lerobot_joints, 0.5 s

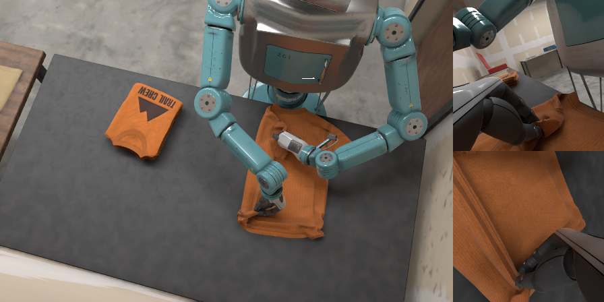R joints 71 2 -72 60 48 -76 -45, 581 -24 37, 36 -51 -79, 3 85 -53, 0, tips 15 38 126, 20 51 126, 5 49 126. L joints 48 30 -68 93 112 -64 -54, 312 2 34, -47 -29 -83, 9 92 -38, 0, tips 14 -36 125, 20 -50 125, 4 -49 125. Torso joints 309. Base. Camera 876 -43 1528, -30 -8 -95, -21 98 -2
{"right_j1.pos": 70.7, "right_j2.pos": 1.7, "right_j3.pos": -71.6, "right_j4.pos": 60.3, "right_j5.pos": 47.7, "right_j6.pos": -75.5, "right_j7.pos": -45.2, "right_grip.pos": 0, "right_thumb_x.pos": 14.8, "right_thumb_y.pos": 37.6, "right_thumb_z.pos": 125.8, "right_index_x.pos": 20.2, "right_index_y.pos": 51.3, "right_index_z.pos": 125.9, "right_middle_x.pos": 4.5, "right_middle_y.pos": 49.1, "right_middle_z.pos": 125.9, "left_j1.pos": 48.1, "left_j2.pos": 30.1, "left_j3.pos": -67.6, "left_j4.pos": 93.2, "left_j5.pos": 111.6, "left_j6.pos": -63.8, "left_j7.pos": -53.6, "left_grip.pos": 0, "left_thumb_x.pos": 14.2, "left_thumb_y.pos": -36.1, "left_thumb_z.pos": 124.9, "left_index_x.pos": 19.6, "left_index_y.pos": -49.7, "left_index_z.pos": 125.3, "left_middle_x.pos": 4.4, "left_middle_y.pos": -48.6, "left_middle_z.pos": 125.5, "t1.pos": 308.8, "forward.pos": 0.0, "left.pos": 0.0, "turn_left.pos": 0.0}

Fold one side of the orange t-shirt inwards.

{"right_j1.pos": 70.5, "right_j2.pos": 0.4, "right_j3.pos": -74.0, "right_j4.pos": 60.4, "right_j5.pos": 46.4, "right_j6.pos": -72.6, "right_j7.pos": -51.5, "right_grip.pos": 0, "right_thumb_x.pos": 17.0, "right_thumb_y.pos": 59.7, "right_thumb_z.pos": 117.9, "right_index_x.pos": 19.6, "right_index_y.pos": 39.1, "right_index_z.pos": 121.2, "right_middle_x.pos": 4.8, "right_middle_y.pos": 42.3, "right_middle_z.pos": 122.2, "left_j1.pos": 49.3, "left_j2.pos": 27.3, "left_j3.pos": -68.6, "left_j4.pos": 90.7, "left_j5.pos": 112.0, "left_j6.pos": -67.3, "left_j7.pos": -55.8, "left_grip.pos": 0, "left_thumb_x.pos": 17.2, "left_thumb_y.pos": -55.5, "left_thumb_z.pos": 117.9, "left_index_x.pos": 19.5, "left_index_y.pos": -36.6, "left_index_z.pos": 119.4, "left_middle_x.pos": 4.8, "left_middle_y.pos": -42.2, "left_middle_z.pos": 122.1, "t1.pos": 308.8, "forward.pos": -0.2, "left.pos": 0.0, "turn_left.pos": 0.0}
